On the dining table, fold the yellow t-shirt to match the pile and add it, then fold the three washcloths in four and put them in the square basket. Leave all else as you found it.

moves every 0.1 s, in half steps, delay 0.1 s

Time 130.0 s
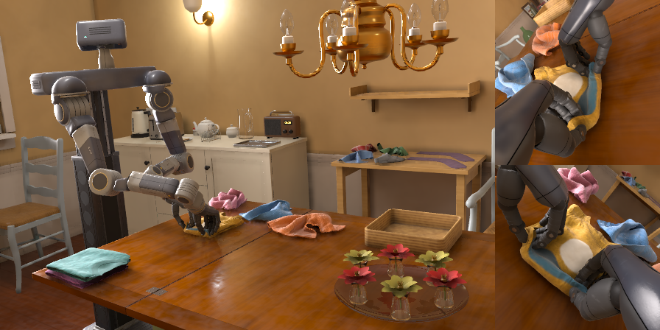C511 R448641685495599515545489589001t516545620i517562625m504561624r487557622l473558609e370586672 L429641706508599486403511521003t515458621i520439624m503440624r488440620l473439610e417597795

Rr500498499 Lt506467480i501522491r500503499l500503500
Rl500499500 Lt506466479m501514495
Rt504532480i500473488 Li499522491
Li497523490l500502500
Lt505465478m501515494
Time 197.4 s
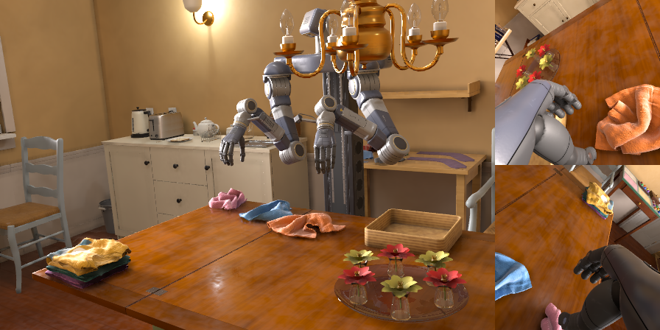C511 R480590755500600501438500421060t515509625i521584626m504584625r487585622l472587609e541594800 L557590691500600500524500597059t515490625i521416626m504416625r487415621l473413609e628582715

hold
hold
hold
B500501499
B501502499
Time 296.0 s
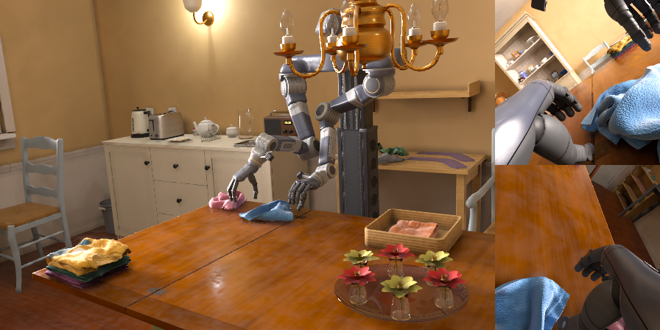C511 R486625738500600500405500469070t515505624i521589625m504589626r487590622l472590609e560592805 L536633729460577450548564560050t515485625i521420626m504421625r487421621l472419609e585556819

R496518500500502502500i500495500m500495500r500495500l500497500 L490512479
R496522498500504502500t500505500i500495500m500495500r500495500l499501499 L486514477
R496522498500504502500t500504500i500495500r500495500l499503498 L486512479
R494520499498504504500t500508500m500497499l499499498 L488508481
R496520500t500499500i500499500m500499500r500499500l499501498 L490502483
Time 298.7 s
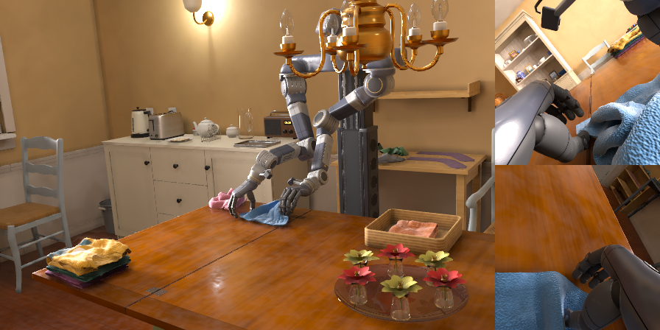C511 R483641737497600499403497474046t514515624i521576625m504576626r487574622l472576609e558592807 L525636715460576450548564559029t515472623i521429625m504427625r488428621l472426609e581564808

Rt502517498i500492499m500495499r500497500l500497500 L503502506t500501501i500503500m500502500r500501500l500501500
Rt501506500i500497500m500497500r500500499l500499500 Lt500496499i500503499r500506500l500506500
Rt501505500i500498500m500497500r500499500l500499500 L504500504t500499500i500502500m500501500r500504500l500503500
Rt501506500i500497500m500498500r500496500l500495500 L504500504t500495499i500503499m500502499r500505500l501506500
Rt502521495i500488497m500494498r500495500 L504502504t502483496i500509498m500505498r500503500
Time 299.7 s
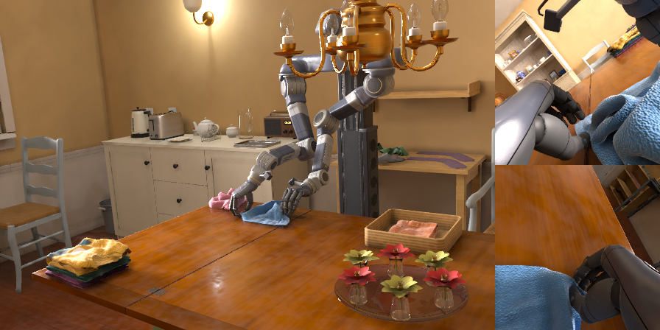C511 R483642737497600500403497474003t517544619i521561623m504563623r487563621l472565609e558593807 L526637717460577450548564560018t515469624i521437625m504435625r488437621l473435609e582564809

Rt500505499i499491499m500495500r500496500l500496500 L504502504t500496500i500504500m500505500r500505500
Rt500503500i500492499m500496500r500497500 L504504504i500504500m500505500r500505500l500506500
Rt499502500r500497500l501498500 Lt500497500i500505500m500505500r500505500l500506500
Rm500496499r500497500l501497500 L504502504t500496500i500505500m500505500r500505500l500506500
Rt499502500 L504502504i500505500m500505500r500505500l500506500
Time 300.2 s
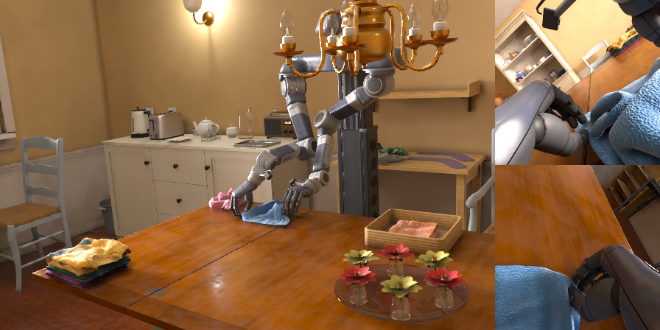C511 R483642737497600499403497474004t517542621i521560625m504561625r487558622l472560609e558593807 L527638718460576450548564560006t515464624i521444625m504442625r487445622l472444610e582564810

Rt501514494i499487495m500493497l500498500 L504502504t500496500i500505500m500505500r500505500l500506500
Rt503528485i499479491m501489495r500499500 Lt500496500i500505500m500505500r500505500
Rt504532481i499477489m501488494 L502500502t500496500i500505499m500505500r500505500
Rt503532481i497476489m501488495r500499500 Lt500495500i500505498m500505500r500503500
Rr500498500l500499500 Lt500494500m500504500
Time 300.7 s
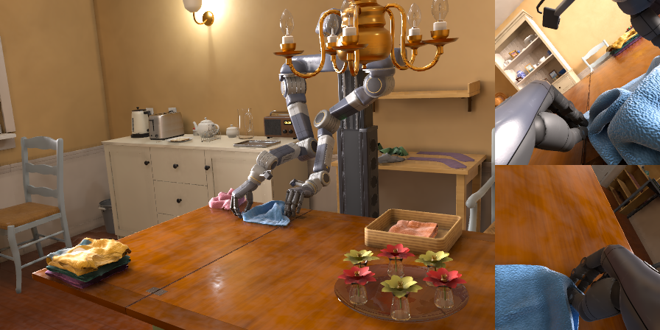C511 R483642737497600499403497474001t518543621i521560625m504560625r487555622l472557609e558593807 L527638718460576450548564560000t515461625i521450625m504450626r487452622l472451610e582564810

Rt504532481i500474489m501487495l500498500 Lt500493499
Rt504532480m501486494r500498500 Lt501490498i500503499m500502499
Ri499473488r500498500l500498500 Lt502479492i499510496m501506497
Rt505533479i500472487m501486493r500498500l500498500 L502500500t505465482i498518491m501510494
Ri500471487 Lt508453469i496526485m502514492
Rm501486493
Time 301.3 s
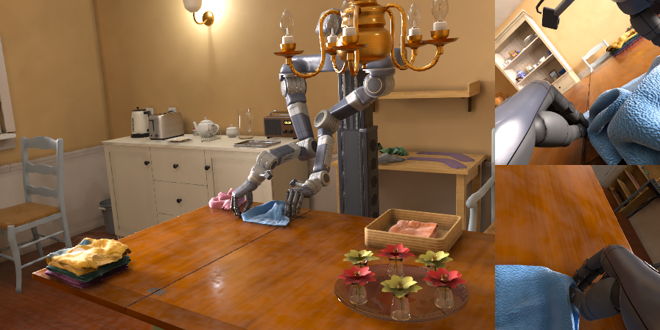C511 R483642737497600499403496474000t517544621i520560626m504559625r487552622l472555609e558593807 L527638718460577450548564560000t514457625i521451625m505453626r487453622l472451610e582564810

Rr500499500l500499500 Lt507457471
Rt504534479m500485493
Lt508461473m502513492
Ri498470486m501485493r500499500l500499500
hold
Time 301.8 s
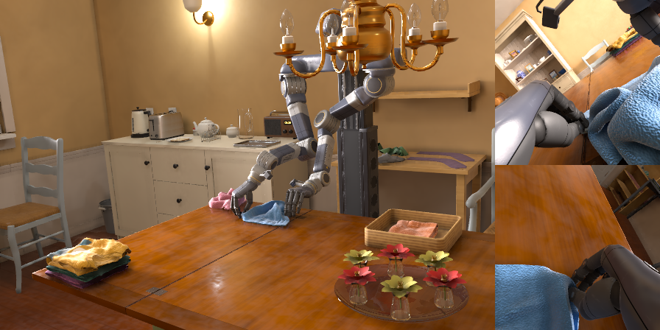C511 R483642737496600499403496474000t517545621i521561626m502558625r487551622l472553609e558593807 L527638718460576450548564560000t513452623i522451625m503453625r487453622l472451610e582564810

Rr500499500 Lt501505502i499500500m500496500r500496500l500498500
Rt504534478 Li499499500l500496500
Lm500497500
Lt508457471i496530484m502515492r500503500l500502500
Li496530484
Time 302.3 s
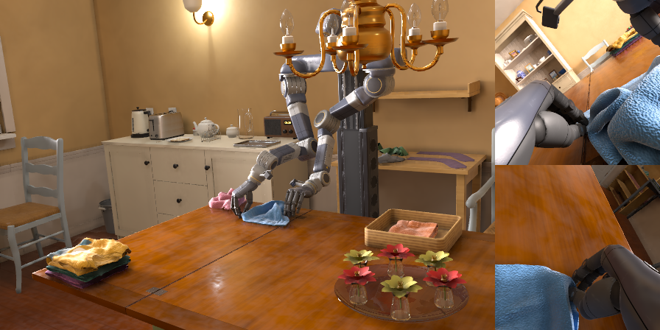C511 R483642737496600499403496474000t518545621i521561626m504557626r487550622l472552609e558593807 L527638718460576450548564560000t514457625i522448626m504450625r487449622l472448610e582564810

Lt508458472
Lt509462474
hold
Lt502506502i499500500m501500500r500498500l500499500
Lt501507501i500497501m501497500r500496500l500496500
Li501497501m500497500
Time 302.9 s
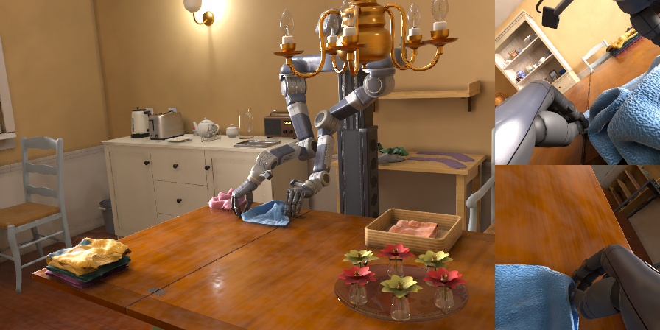C511 R483642737496600499403496474000t518545621i521561626m504557626r487550622l472552609e559593807 L527638718460576450548564560000t513454623i522450626m503452626r487452621l472451610e582564810

Lt501499499i501501500m500499500
Lt501489495i500507497m500502499
Lt501492497i500505498m500501499
R500500500500494500500 L504496502t500502500i500497501m500494501r499492501l499493501
R500498498500488500500 L506494501t500523503i501481503m499478503r500483502l498484502
R498494498500486500500i498469486m501486493 L508492501t500537502i500467502m499468502r500473501l499473501
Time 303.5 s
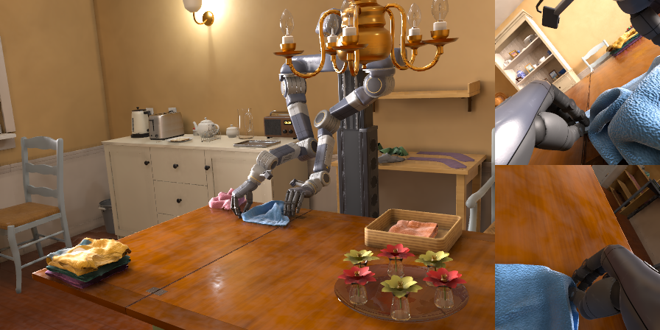C511 R483642737497600499404496473000t518545621i521561627m504557626r487550622l472552609e558593807 L528638718460576450548564560000t514454622i524449626m503449625r487448622l472446610e583564810

R498492498500484500500 L510490499502502500500t500534500i500473500m500477499r501473499l500475500
R498490496500480500500m501485493l500499500 L512486499t500520499i499479498m501484498l501484498
R498490496500480500500t504534478i498468485r500499500 L512486499i498490496r500491499l502491498
R498490496500478500500 L510484499t501503500i498495497
R496490496498476500500t504534478r500498500l501499500 L512484497t501501500
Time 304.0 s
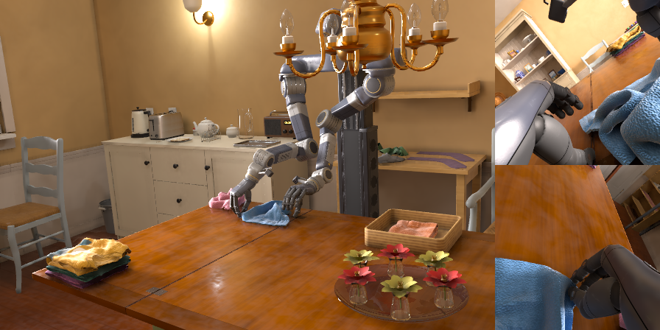C511 R482640736497600499410497457000t518546621i521561627m502552624r487550622l472552609e557594809 L530635718460577451549564560061t514492624i523416627m503416626r488415622l471415610e585564813

R496490496498476500500 L512482497t501500500i499500499m501500499
R495492494500476500500t504534478i498467485l500499500 L512480495500498498500
R495492494500474500500 L512478495502500498500e503492508
R495492494500474500500t504534478m503489495l500499500 L512478495e507498507
R495494494500474500500t504534478r500499500 L512478495502500500500
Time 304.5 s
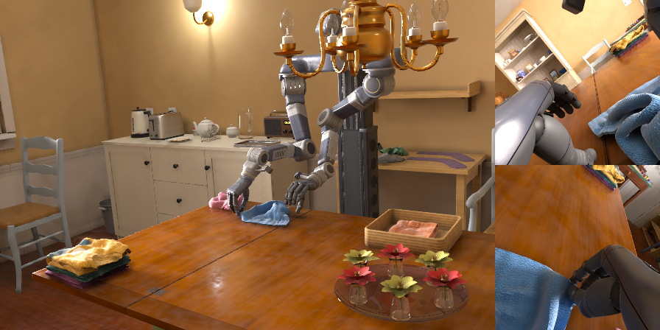C511 R480638734497600498422497437000t518547621i522561628m502552624r487548622l472550609e554594810 L533630717461578451549563560063t515492624i521414625m504415625r487415622l472412609e587563815

R497494494500474500500i497466484 L513478493
R497494494500476500500m501488494l500499500 L511474493502500498500
R495496494498476500500 L511474491
R495496494498476500500t503535477 L509474491502502500500
R495496494500478500500 L509474491
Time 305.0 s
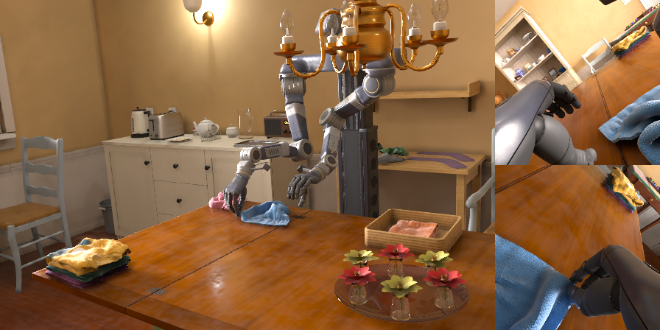C511 R479637732498600497440496420000t518547621i522561628m502550624r487547622l472549609e551594808 L535624715462579452550561561063t515492624i521414625m504415625r487415622l472412609e590563818

R495496494500478500500i497465483 L509472491
R497498494500480500500 L507474491502500498500
R498498496500482500500 L507476491
R498496496500482500500 L507478491
R498498496500484500500e490492483 L507480491
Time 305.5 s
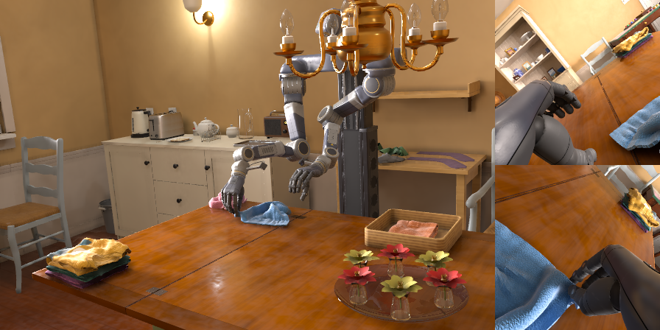C511 R477636731498600497457496410000t519548621i522562628m502550624r487547622l472549609e547592805 L537617712462580454551559562063t515492624i521414625m504415625r487415622l472412609e587560818

R498498496500488500500 L505484493502502500500
R500498498500492500500 L506490495
hold
L502498502
hold
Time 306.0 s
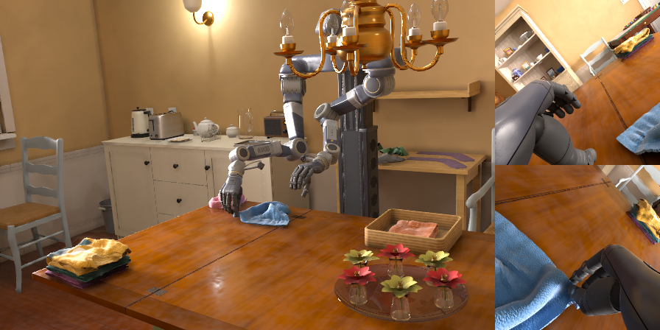C511 R476636730499600497466497406000t519548621i522562628m502550624r487547622l472549609e545591803 L538614711462581455552559562063t515492624i521414625m504415625r487415622l472412609e584557817

hold
hold
hold
L503496494498496500500
L508492481496492500500
L511486469496488500500e497510490
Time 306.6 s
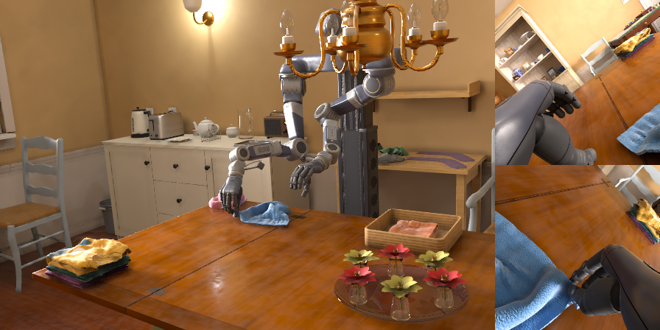C511 R476636730499600497466497406000t519548621i522562628m502550624r487547622l472549609e545591803 L538614710463581454551559562063t515492624i521414625m504415625r487415622l472412609e584558817

L516482456494482501500e497512486
L522478445492476501500e496516484
L528474439494472499500e498520480
L531472434494470501500e498524478
L537470434496466500500e497526474
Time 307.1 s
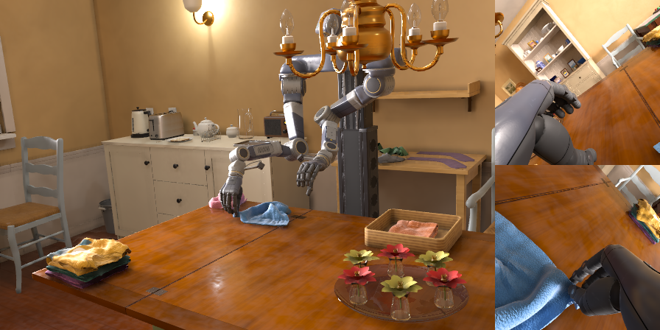C511 R476636730499600497466497406000t519548621i522562628m502550624r487547622l472549609e545591803 L543609697473578444539562568063t515492624i521414625m504415625r487415622l472412609e583561814

L542474437500464500500
L544480443504464500500e503532470
L543488451508464501500e508538465
L538494462514466501500e508538463
L535500470518470498500e508538461
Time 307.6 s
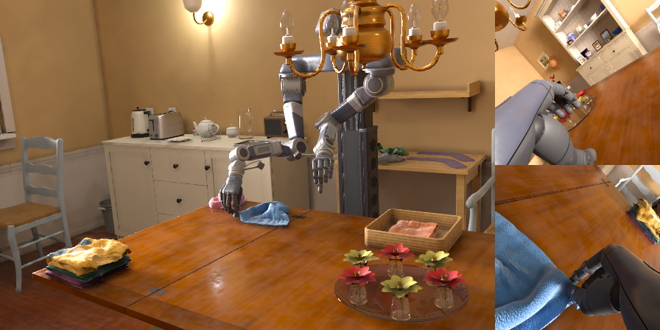C511 R476636730499600497466497406000t519548621i522562628m502550624r487547622l472549609e545591803 L555603680492580440515561578063t515492624i521414625m504415625r487415622l472412609e583568806

L526510481524474499500e508536459
L513510493528480499500e507534455
L496506502532492499500e509534451
L477500508532504501500e509532447
L459496516530516501500e511528449
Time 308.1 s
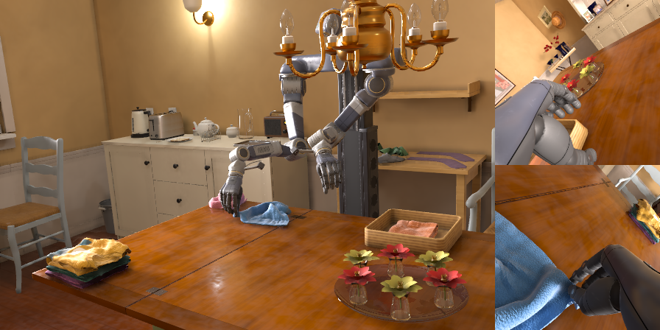C511 R477636730499600497466497406000t519548621i522562628m502550624r487547622l472549609e545591803 L559605676504592460498540592063t515492624i521414625m504415625r487415622l472412609e585578794

L446496526526528499500e517528452
L435498531518536500500e523530455
L430504538512540501500e528530459
L430512544510542501500e530528465
L437518549510540499500e533524468
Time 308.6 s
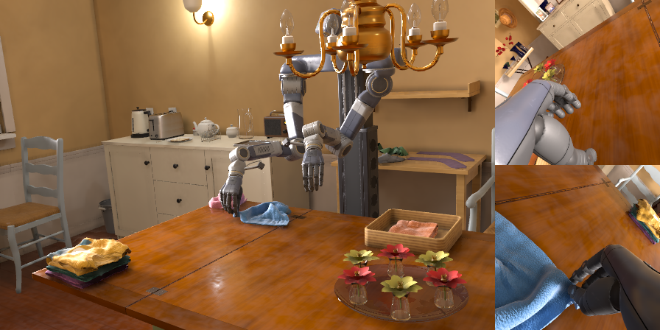C511 R477636730499600497466497406000t519548621i522562628m502550624r487547622l472549609e545591803 L543605684497598480524520595063t515492624i521414625m504415625r487415622l472412609e591586782

L445526554510536499500e533520472
L458530557510534497500e532518479
L468532556508532497500e528516483
L477530551508526497500e525514485
L484526544508520497500e519510486
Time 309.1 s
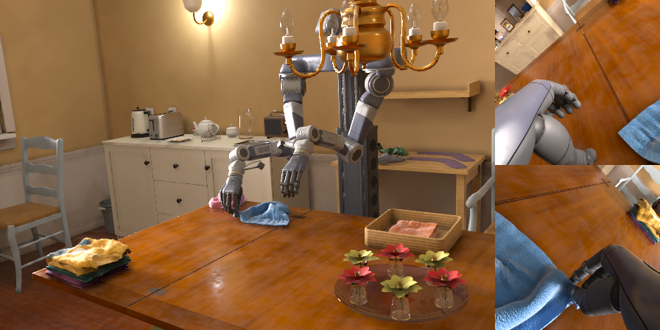C511 R477636730499600497466497406000t519548621i522562628m502550624r487547622l472549609e545591803 L529613699495599490556511582063t515492624i521414625m504415625r487415622l472412609e600592775

L490520535508516497500e513506489
L495516527506512497500e509502493
L499508514e504500496
L501502506502502500500
L502500502500502500500
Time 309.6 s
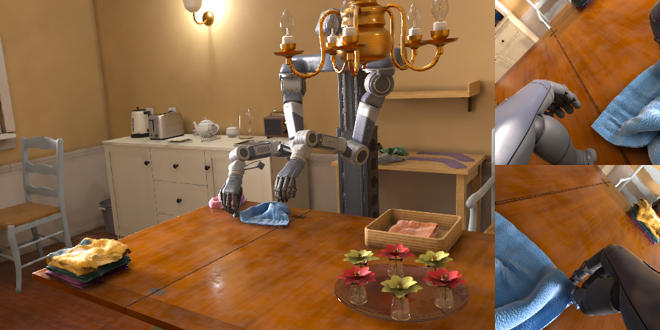C511 R477636730499600497466497406000t519548621i522562628m502550624r487547622l472549609e545591803 L526619707497600497566505575063t515492624i521414625m504415625r487415622l472412609e605594773

hold
hold
R502498500500496500500 L494514501500496500500t500497500i500503500m500503500r500503500l500503500
R502500500500492500500 L490530501500492500500t501491500i500505500m500502500
R502500500500492500500 L488534501500492500500t500497500i500503500m500502500
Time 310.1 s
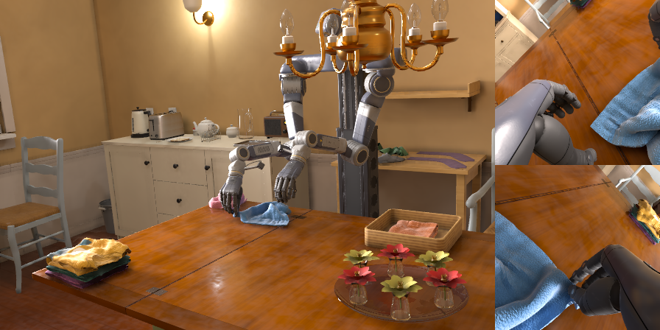C511 R477636730499600497467497406000t519548621i522562628m502549624r487547622l472549609e545591803 L526620707497600497566504575062t515492624i521415625m504415625r487415622l472413610e604594773

R500500500500492500500 L488534501500492500500
R500500500500490500500 L488534501500492500500
R502498498500490500500 L488534501500492500500
R502498498500492500500 L488534499500492500500
R500500500500492500500t503534477 L490534499500492500500
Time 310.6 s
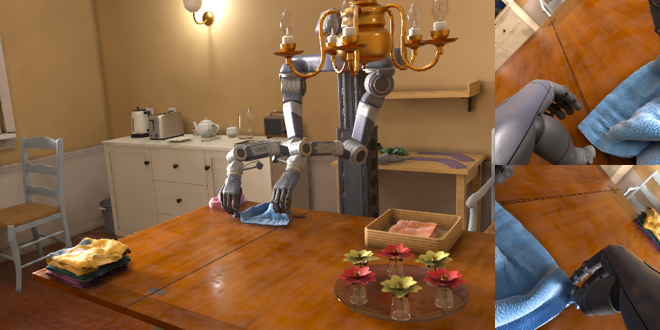C511 R477637729499600497476497403000t519548621i522562628m502549624r487547622l472549609e543590802 L522630708498600497560503580056t515488624i521418625m504417625r487417622l472415610e603593773

L494526501
L500518502
L502516502
L504516500
L502516500
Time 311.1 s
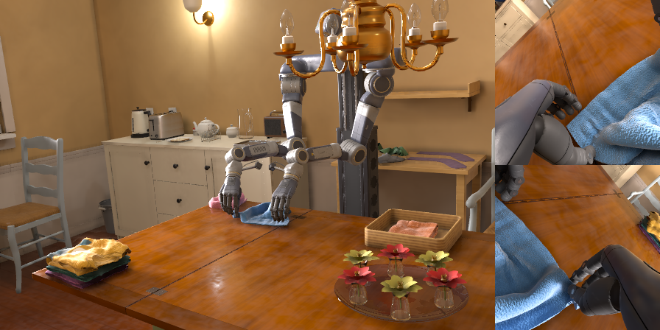C511 R476637729500600497479497402000t519548621i522562628m502549624r487547622l472549609e542590801 L520637707498600497557503582056t515488624i521418625m504417625r487417622l472415610e602593773

L502516502
L502516502
L502514500
L502508502
Lt500500501
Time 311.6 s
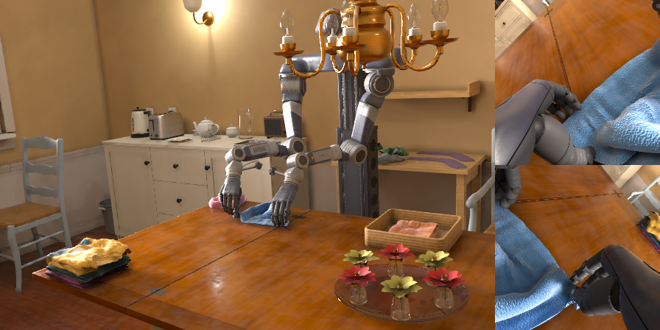C511 R476637729500600497479497402000t519548621i522562628m502549624r487547622l472549609e542590801 L520641707498600497557504582057t515489624i521418625m504417625r487417622l472415610e603593772

Lt500499501r500502500l500502500
Lt501491500i500505500m500502500r500506500l500506500
Lt502482498i500509500m500505500
L504508500t502475496i500513499m500507499
Lt502479496i500511499m500507499r500504500l500504500
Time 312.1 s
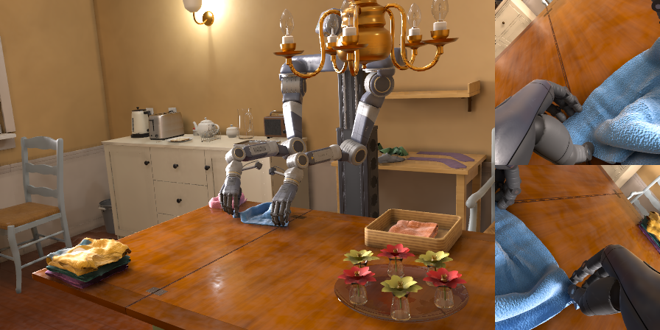C511 R476637729500600497479497402000t519548621i522562628m502549624r487547622l472549609e542590801 L520641708498600497557503582042t515479624i521424625m504420625r487423622l472421610e603593772

Lt501491498m500507499r500507500l500506500
Lt500501501m500505500r500508500l500507500
Lt499505502i500502500r500507500l500507500
Lt499506503i500500501m500502501
Lt499506502m500501501
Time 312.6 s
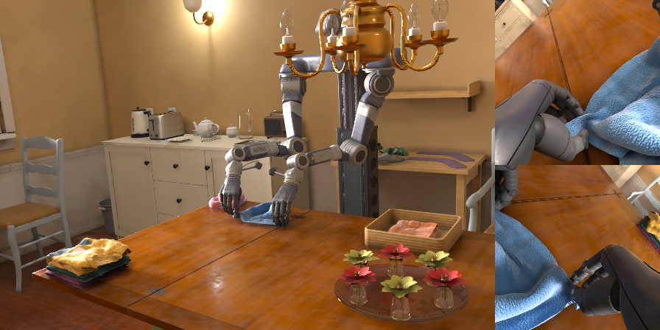C511 R476637729500600497479497402000t519548621i522562628m502549624r487547622l472549609e542590801 L520642707498600497557504582022t516467622i521432624m504428624r487432622l472430610e603593772

L504504502502500500500t499507502i500498501m500499501r500498500l500498500
Lt499511501i500494500m500496500r500493500l500493500
Lt499514501i500491500m500494500r500490500l500490500
Lt499513501
Lt500512501i500494500
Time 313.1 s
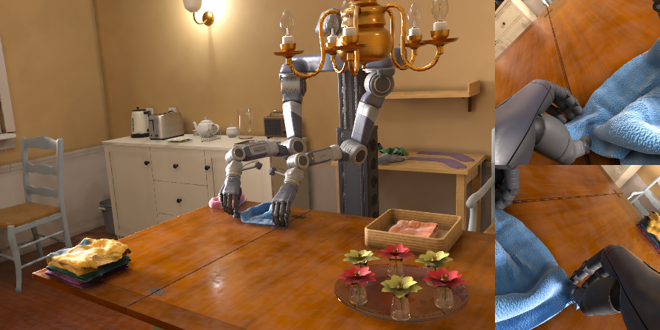C511 R476637729500600497479497402000t519548621i522562628m502549624r487547622l472549609e542590801 L520642707497600497557504582036t515476623i521426625m504424625r487425622l472423610e603593772

Lt500511501i500496500
Lt500510501
Lt500504501i500501501m500502501r500502500l501501500
Lt501493500i500503500m500501500r500505500l501504500
Lt501482497i500509499m500504499
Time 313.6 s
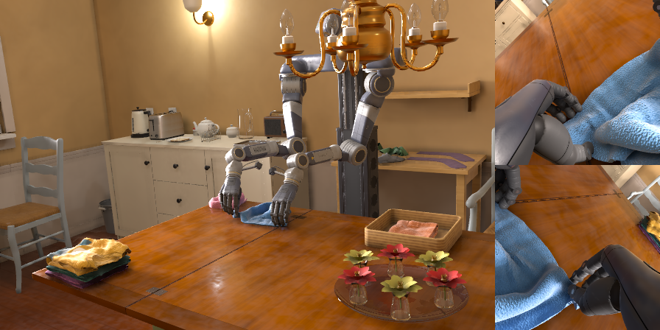C511 R476637729500600497479497402000t519548621i522562628m502549624r487547622l472549609e542590801 L520641707498600498557503582045t515483624i521422625m504423625r487423622l472421610e603593772

Lt502472493i500513497m500506498l500503500
Lt502479495i500510499r500502500l500503500
Lt501493499i500505500m500504500r500504500l500504500
Lt499504503i500501501r500505500l500506500
Lt499507503i500499501m500502501r500505500l500505500
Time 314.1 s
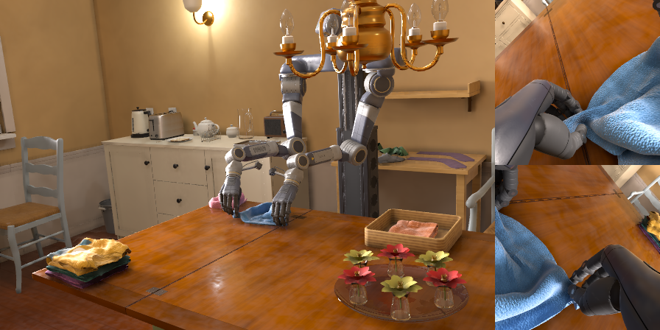C511 R476637729500600497479497402000t519548621i522562628m502549624r487547622l472549609e542590801 L520642707498600497557504582013t517460620i521434624m504430624r487430622l473428610e603593772

Lt499506503r500505500l500505500
Lt499506502
hold
Lt500507501i500497500m500499500r500498500l500498500
Lt500512502i500495501m500497501r500493500l500493500
Lt499514502i500493501m500495501r500491500l500491500
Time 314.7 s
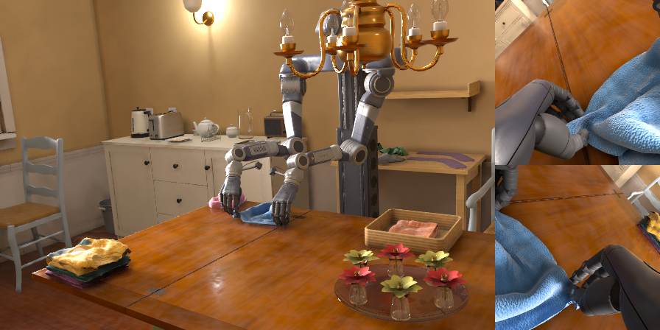C511 R476637729500600497479497402000t519548621i522562628m502549624r487547622l472549609e542590801 L520642707497600497557504582018t516466623i521433624m504431625r487435622l473433610e603593772

Lt499513502i500494501
Lt499513501i500495501
Lt500512501
Lt500511501
Lt500507501i501500500m500502500r500501499l500501500
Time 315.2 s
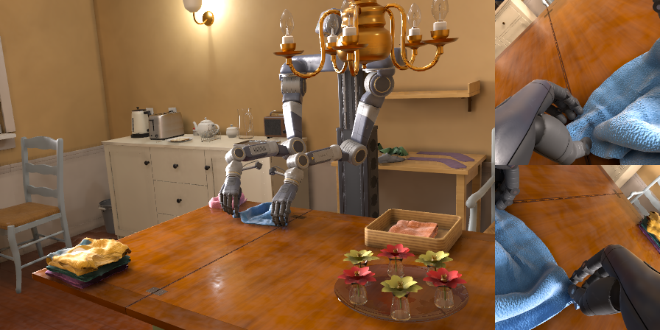C511 R476637729500600497479497402000t519548621i522562628m502549624r487547622l472549609e542590801 L520641707498600497557504582037t515478624i521426626m504426626r487426622l473424610e603593772

Lt500501500i500502499m500501499r500505499l500502500
Lt501492499i500506499m500502499r500506500l500506500
Lt501484497i499509498m500503499
Lt502477495i500511498m500505499
Lt502476493i500512497m500507498r500502500l500502500
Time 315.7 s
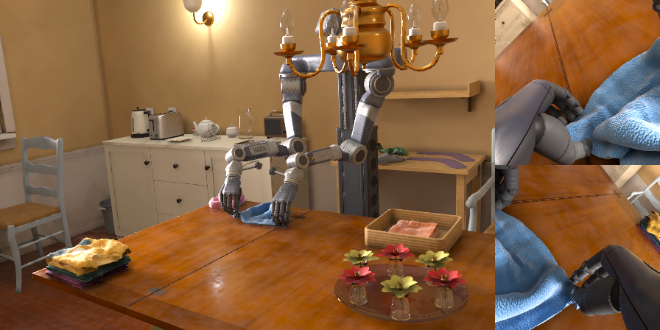C511 R476637729500600497479497402000t519548621i522562628m502549624r487547622l472549609e542590801 L520641707498600498557503582030t515475623i521431625m504428625r487432622l472429610e603593772

Lt502485495m500506499r500503500l500503500
Lt500497500i500504500r500505500l500505500
Lt499504502i500501501m500501501
Lt499505503i500500501r500502500
Lt499509503i500497501m500499501r500498500l500498500
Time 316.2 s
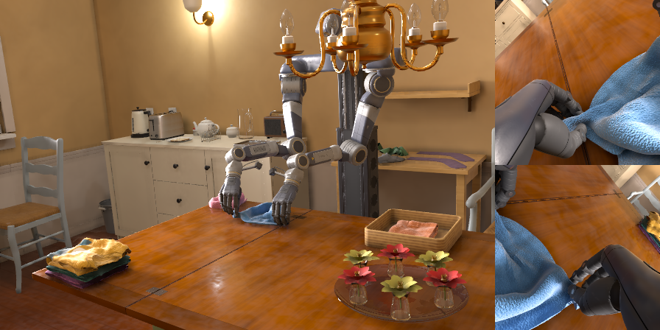C511 R476637729500600497479497402000t519548621i522562628m502549624r487547622l472549609e542590801 L520642707498600497557504582006t516458620i521439624m504435624r487437622l472434610e603593772

Lt499513503i500494501m500497501r500495500l500495500
Lt499513503i500493502r500494500l500494500
Lt499513502i500493501r500496500
Li500496501m500501500r500500499l500500499
Lm500501500r500501500
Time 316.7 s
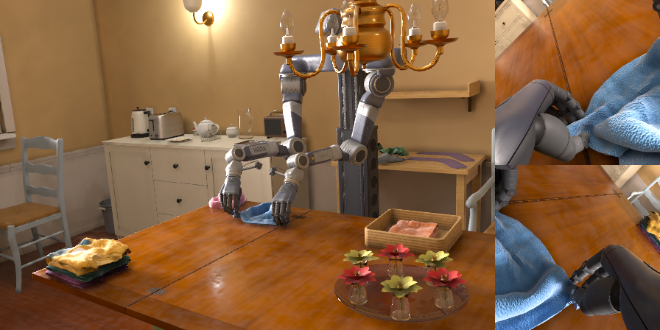C511 R476637729500600497479497402000t519548621i522562628m502549624r487547622l472549609e542590801 L520642707497600497557504582022t515470623i521434625m504432625r487431622l472429610e603593772

Lt500506501i500498500l500501500
Lt501495500i500503500m500501500r500505500l500505500
Lt502479494i500511497m500506498
Lt504464485i499519493m500510496
Lt505465483i499520493m500511496r500503500l500503500
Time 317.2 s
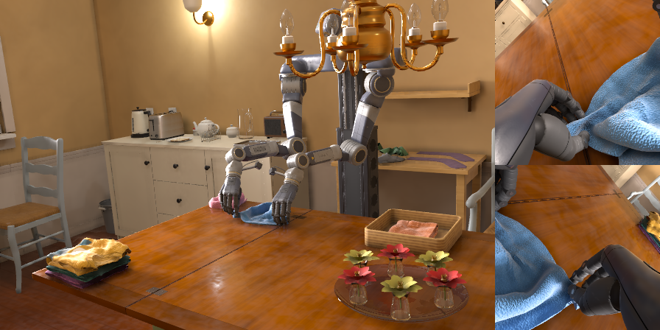C511 R476637729500600497479497402000t519548621i522562628m502549624r487547622l472549609e542590801 L520642707498600497557503582009t516462621i521439624m504437624r487437621l472435609e603593772

Lt502481491i499512496m500506498r500503500l500503500
Lt502486494i500510497m500504499r500503500
Lt502488495i500510497m500505499r500503500l500503500
Lt501489496i500509498r500503500l500503500
Lt501490496m500505499
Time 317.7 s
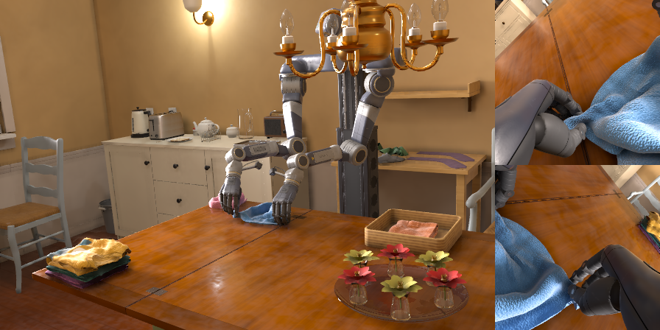C511 R476637729500600497479497402000t519548621i522562628m502549624r487547622l472549609e542590801 L520642707498600497557504582002t516457620i521440624m504440624r487441621l472439609e603593772

Lt502484493i500512496m501506498r500502500l501502500
Lt504471484i499520492m501510496r500502500
Lt505469481i499521491m501511495l500502500
Lt505469481i500522491
Lt506468480i502523490m501512495r500501500
Lr500501500l500501500
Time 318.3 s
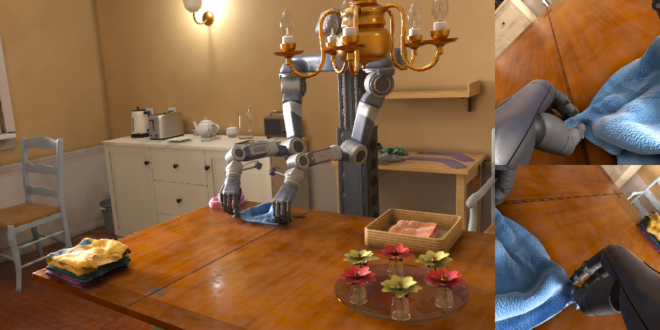C511 R476637729500600497479497402000t519548621i522562628m502549624r487547622l472549609e542590801 L520642707497600497557504582000t515456620i516441624m504441624r487444621l472442609e603593772

Lm501512495r500502500
Lt504468480i501524490m500513495l500501500
Lt504468480l500501500
Li500525489r500501500l500501500
L504504502t505467479m501513494r500501500l500502500
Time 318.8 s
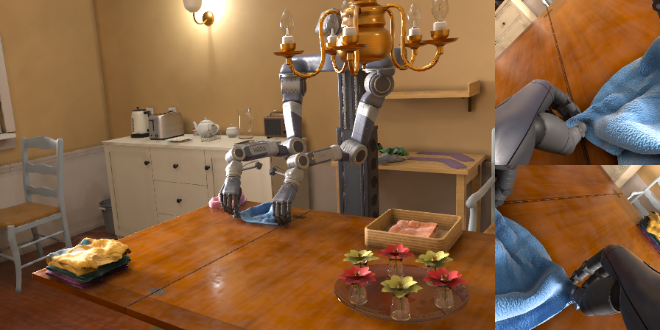C511 R476637729500600497479497402000t519548621i522562628m502549624r487547622l472549609e542590801 L520642707497600497557504582000t516456621i518441625m504442625r487446621l472444609e603593772

Lt505466479i501525489
Lr500501500
hold
Li497526488r500501500
hold
R502498500
R502496500 L502502502
